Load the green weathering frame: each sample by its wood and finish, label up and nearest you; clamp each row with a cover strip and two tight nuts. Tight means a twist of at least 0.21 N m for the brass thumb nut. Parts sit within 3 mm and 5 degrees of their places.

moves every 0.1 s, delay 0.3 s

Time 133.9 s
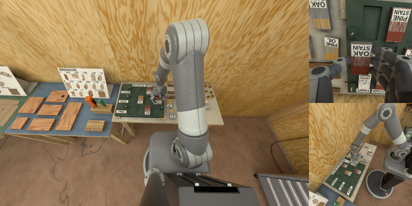C560 R503697377500600500400500504045t500465676i530534678m500533678r470533678e517545324

R478518506
R490516503500500501500
R498511501
R501506499
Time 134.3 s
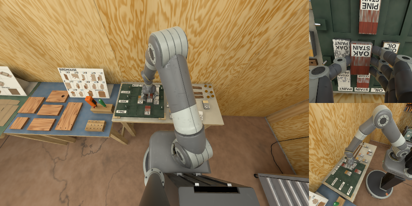C560 R489701381500600500400500505045t500465676i530534678m500533678r470533678e508552328

hold
hold
hold
R500502501
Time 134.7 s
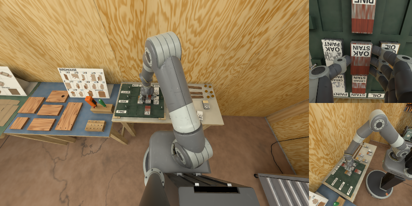C560 R487705381500600500400500505045t500465676i530534678m500533678r470533678e508555330

R500504501
R500505501
R500506500
R500506500
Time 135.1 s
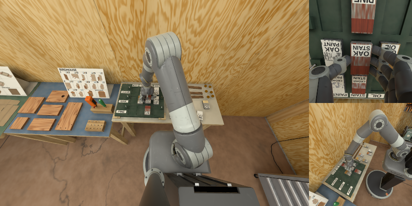C560 R487706382500600500400500505045t500465676i530534678m500533678r470533678e507555330

R500505500
R500503500
R500502500
R500501500
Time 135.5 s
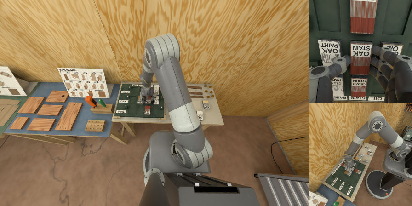C560 R487709382500600500400500505045t500465676i530534678m500533678r470533678e507557331

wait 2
Rt500505499i500497499m500497499r500497499
Rt500501500i500499500m500499500r500499500
Rt500498500i500502500m500501500r500502500
Rt500497500i500503500m500503500r500503500
Rt500497500i500504500m500503500r500504500
Ri500503500m500503500r500503500
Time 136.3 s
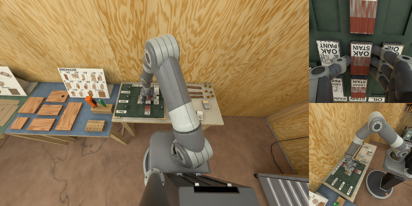C560 R487709382500600500400500505047t500464676i530534678m500534678r470534678e507557332

Rt500498500
Rt500498500i500502500m500502500r500502500
hold
R500500500
R500498500
R500493500
R502486499
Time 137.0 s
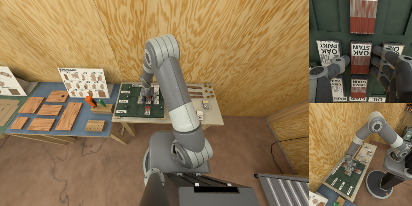C560 R487709382500600500400500505053t500461676i530538678m500537678r470537678e507557332

R505478498i500499500r500499500
R515476494
R528478489500499499500
R540485485
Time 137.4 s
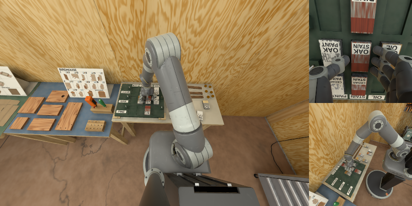C560 R488703381499600500400499505054t500460676i530538678m500538678r470538678e509553329

R546492483
R548498482
R548500481e523489494
R547500481e523490494
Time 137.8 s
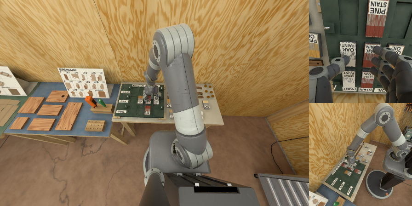C560 R501697376500600501400500504054t500460676i530538678m500538678r470537678e519544323

R548500481e525491494
R548500481e526492494
R548500481e527493494
R548500482e527494494
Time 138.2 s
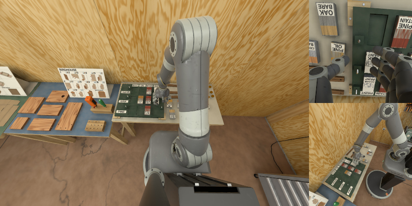C560 R522696368500600500400500504054t500460676i530538678m500538678r470537678e530540320

R548500482e527495493
R547500482e527496493
R547500481e528497492
R548500481500499500500e528498491
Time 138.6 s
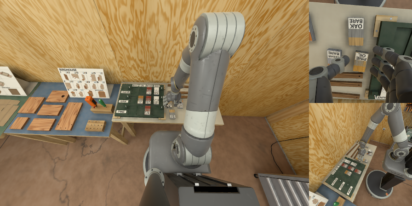C560 R546696358500600500400500504054t500460676i530538678m500538678r470537678e543537317

R549500481
R547501482
R545504482
R538510485
